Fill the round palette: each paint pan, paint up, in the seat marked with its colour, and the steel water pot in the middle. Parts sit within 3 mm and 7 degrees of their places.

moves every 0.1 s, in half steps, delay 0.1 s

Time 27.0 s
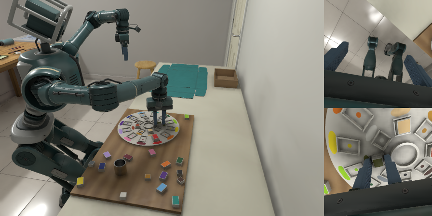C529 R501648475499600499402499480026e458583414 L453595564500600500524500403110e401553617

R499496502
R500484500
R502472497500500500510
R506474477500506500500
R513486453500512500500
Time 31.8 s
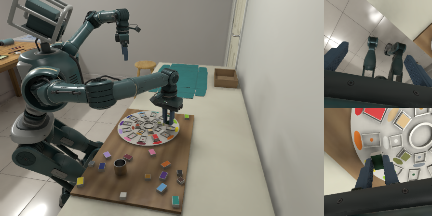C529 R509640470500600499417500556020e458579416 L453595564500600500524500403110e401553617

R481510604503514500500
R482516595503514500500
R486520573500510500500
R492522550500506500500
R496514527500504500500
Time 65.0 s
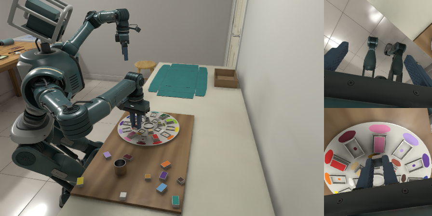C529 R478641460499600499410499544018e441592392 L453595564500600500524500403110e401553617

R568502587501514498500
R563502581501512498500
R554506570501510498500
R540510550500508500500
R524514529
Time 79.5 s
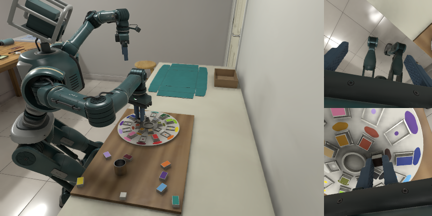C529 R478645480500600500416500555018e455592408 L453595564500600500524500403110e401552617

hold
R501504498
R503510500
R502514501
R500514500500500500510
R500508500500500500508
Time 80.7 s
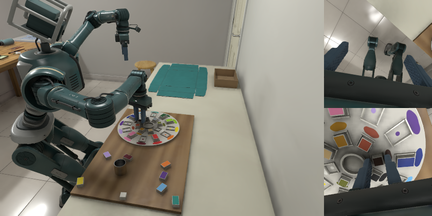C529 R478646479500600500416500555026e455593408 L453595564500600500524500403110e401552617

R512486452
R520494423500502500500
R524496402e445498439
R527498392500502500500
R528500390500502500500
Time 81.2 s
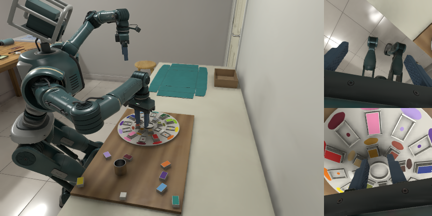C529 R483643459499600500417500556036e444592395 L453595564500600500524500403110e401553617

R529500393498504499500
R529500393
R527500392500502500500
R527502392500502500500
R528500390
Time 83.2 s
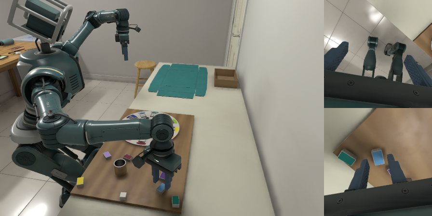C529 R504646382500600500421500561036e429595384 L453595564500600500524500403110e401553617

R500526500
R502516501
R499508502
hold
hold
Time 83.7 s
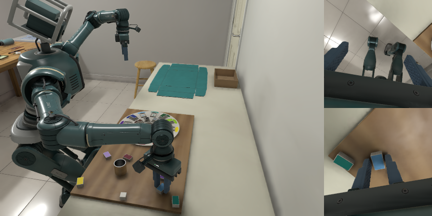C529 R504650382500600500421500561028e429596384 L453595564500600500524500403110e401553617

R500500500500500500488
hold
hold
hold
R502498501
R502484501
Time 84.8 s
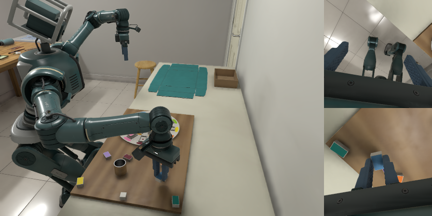C529 R502640392500600499416500554020e428594384 L453595564500600500524500403110e401553617

R478494612500472503500
R477500613502472501500
R476500615502472501500
R477500616502472501500e520490514
R478500614502472501500
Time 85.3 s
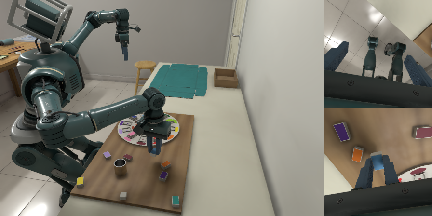C529 R496640421500600499405500531020e431594385 L453595564500600500524500403110e401553617

R478500614500472500500
R477500613500472500500
R477500613502472501500
R477500613502472501500
R477502613500472500500
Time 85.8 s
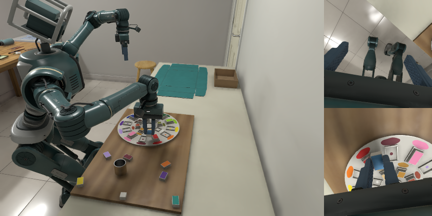C529 R490640450499600499400499507020e442592393 L453595564500600500524500403110e401553617

R478500614500472500500
R480500613502472501500e555486558
R477502613502472501500
R478504612500472500500
R479510607501474498500
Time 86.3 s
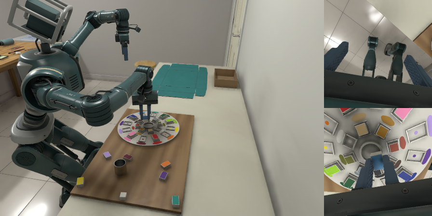C529 R483640480499600499402499481020e457590410 L453595564500600500524500403110e401553617

R481516597501476498500
R484522575502482501500
R489522551502488501500
R494516525500494500500
R499506509
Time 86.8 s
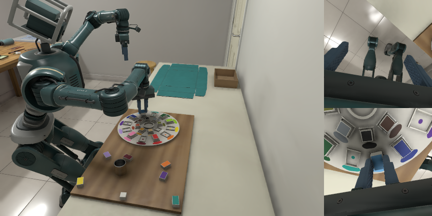C529 R480645497499600499406499467020e464592423 L453595564500600500524500403110e401553617

hold
hold
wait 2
R501504498
R501510498
R501514498
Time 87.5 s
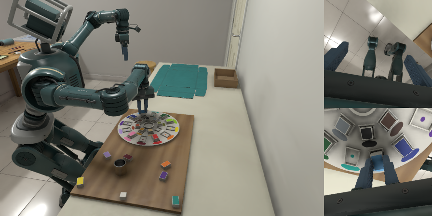C529 R480646497500600499406499467020e464592423 L453595564500600500524500403110e401553617

R500514500500500500510
R500510500500500500508
hold
hold
R500496500
R500484500
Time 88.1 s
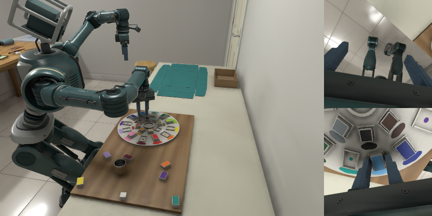C529 R480648497500600499406499467028e464593423 L453595564500600500524500403110e401553617

R498472496500500500508
R489474478
R479486453
R470494425502502501500
R460496404
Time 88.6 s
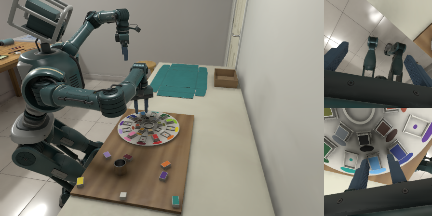C529 R478643492500600499406499467036e462591419 L453595564500600500524500403110e401553617

R455498393500502500500e430498402
R455500393500504500500
R457500394
R455500393
R454500392499502502500
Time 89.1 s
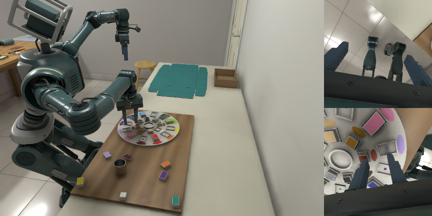C529 R466643463500600500405500469036e438593390 L453595564500600500524500403110e401553617

R455500393
R455500393499504502500
R455500393
R455500393500504500500
R455500393
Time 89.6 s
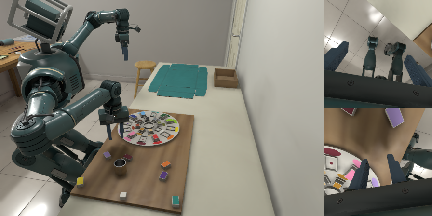C529 R456643438499600500404499471036e412596377 L453595564500600500524500403110e401553617

R457500391e368520493
R458500392497502500500e384522504
R457502394500504500500
R456504396e399502519
R458506400e409486522
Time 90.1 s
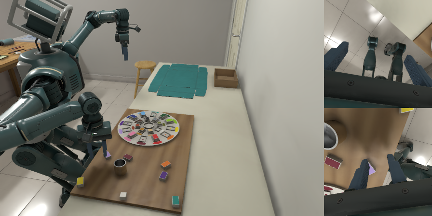C529 R445642410500600500404500474036e379601376 L453595564500600500524500403110e401552617

R462508408497502500500e429488521
R470508428
R481510450
R491508474
hold
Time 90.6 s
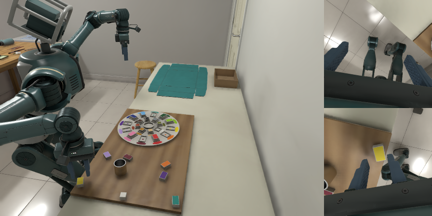C529 R436645388500600500403499475036e362599381 L453595564500600500524500403110e401553617

R498500499
hold
R500502500
R502512501500502500500
R500520503500502500492
R499522502
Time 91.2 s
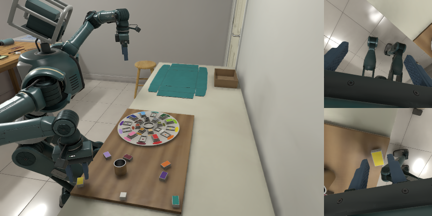C529 R436646388499600499403499476036e362599381 L453595564500600500524500403110e401553617

R500516500
hold
R500502500
R500500500
R500500500500500500488
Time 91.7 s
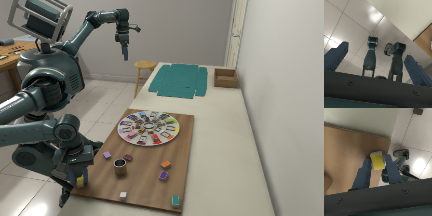C529 R436649388499600499403499476028e361599381 L453595564500600500524500403110e401553617

hold
hold
hold
R500488500
R500468500e506504499
R510452510500496500500e517492493
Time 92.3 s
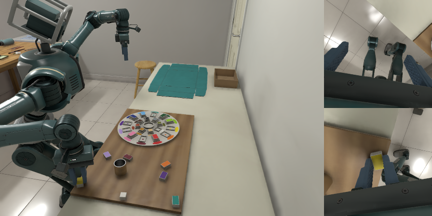C529 R436648388499600499403499476020e361599381 L453595564500600500524500403110e401553617

R526444526500490500500e533474484
R546452547500480500500e559474478 Le498502499
R565468565500474500500
R575486574500470500500
R577494578500468500500
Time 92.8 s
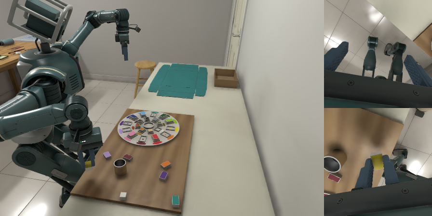C529 R446637399499600499408499462020e379595376 L453595564500600500524500403110e401552617

R577498578500468500500
R577502578500468500500
R578502577501468498500
R578500577501468498500
R579500580500468500500
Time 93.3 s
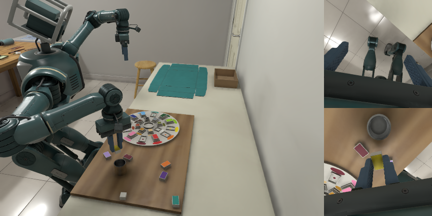C529 R466636419499600499423499437020e409595377 L453595564500600500524500403110e401552617

R577500578500468500500
R577500578501466498500e604500544 Le500500500
R577500578501468498500
R578498577500468497500
R578500577500468500500
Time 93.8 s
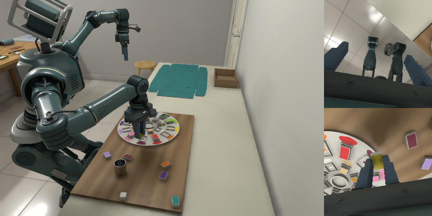C529 R486636440499600499444499417020e437596389 L453595564500600500524500403110e401552616

R576502576500468500500
R575506577501468498500
R575514574501468498500
R571522569501470498500
R559530559498476499500
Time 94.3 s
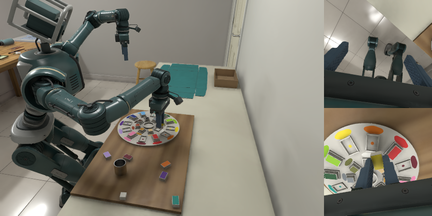C529 R506638460499600500470499405020e456597408 L453595564500600500524500403110e401552616

R543536543500482497500
R527532524501490498500
R511516508
hold
hold
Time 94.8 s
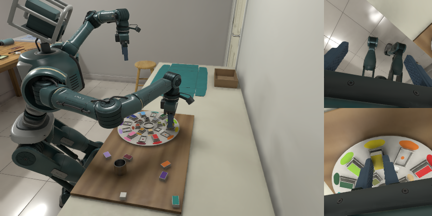C529 R514645468499600500481500402020e460599416 L453595564500600500523500403110e401552617

hold
hold
R501506498
R501512498
R501516498
R500514500500500500510
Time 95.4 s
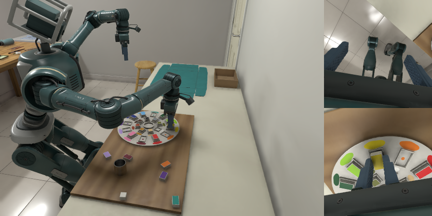C529 R514646468500600500481500402020e460599415 L453595564500600500524500403110e401552617

R500508500500500500508
R500506500
hold
R500498500
R500484500e502486501
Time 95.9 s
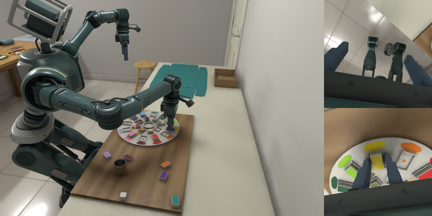C529 R514648468499600500481500402028e460600415 L453595564500600500524500403110e401552617

R497472498500500500508
R484474484500502500500
R468488463500506500500
R449494440500512500500
R437496426500514500500
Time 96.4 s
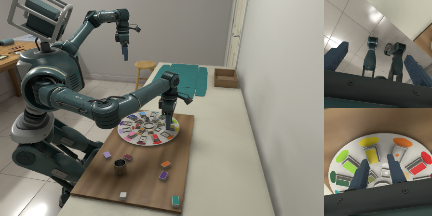C529 R509643462500600500478500402036e455597407 L453595564500600500524500403110e401552617

R430498419500514500500
R427500419499516502500
R428502418500516503500
R428500418502516501500
R428500418500516500500
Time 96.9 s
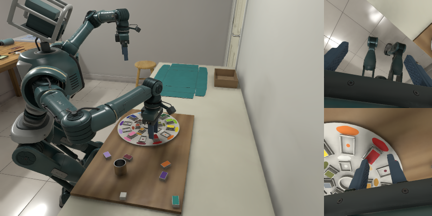C529 R493643444500600499466499406036e440597391 L453595564500600500524500403110e401552617

R430502419499514502500
R434506424499514502500
R439508430500514500500
R452510447500510500500
R468510463500506503500e453500487
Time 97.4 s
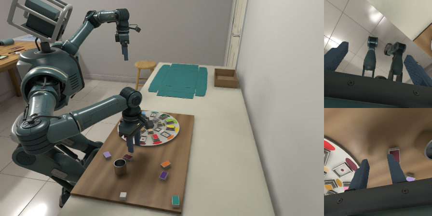C529 R474644422500600500453500412036e412595377 L453595564500600500524500403110e401552617

R485506482e480504493
R496502492e495504497
Re500502500
hold
R502502501
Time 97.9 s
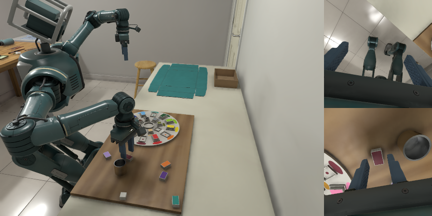C529 R471645418499600500452499413036e409595377 L453595564500600500524500403110e401552616

R500512500
R500522500500502500492
R500524500
R500518500
hold
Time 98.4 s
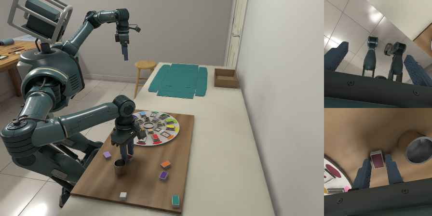C529 R472649418499600500451499413028e409596377 L453595564500600500524500403110e401552616

hold
hold
R500500500498500499488
hold
hold
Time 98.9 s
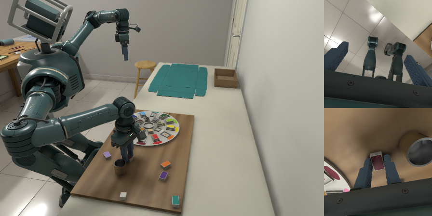C529 R472650418500600499451499413021e409596377 L453595564500600500524500403110e401552616

hold
R500492500
R500480500
R502468504500506500500
R505464513502520501500
R508468523502532501500
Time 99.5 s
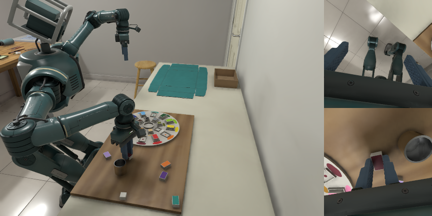C529 R472645419500600499448499415020e410596377 L453595564500600500524500403110e401552616

R513480531500538500500
R515490535500540500500
R516496536500540500500
R516498536500540500500
R516500536500540500500
